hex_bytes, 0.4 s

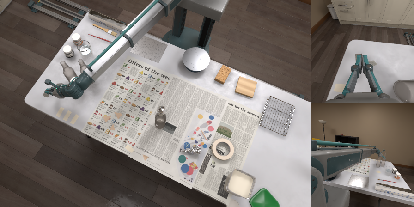R -584 1339 591, -81 55 22, 26 0 97, 1. Base. Camera 1436, 1 93 36, 100 -1 0

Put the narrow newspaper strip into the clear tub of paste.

80B8047F7800800800FFF800800800
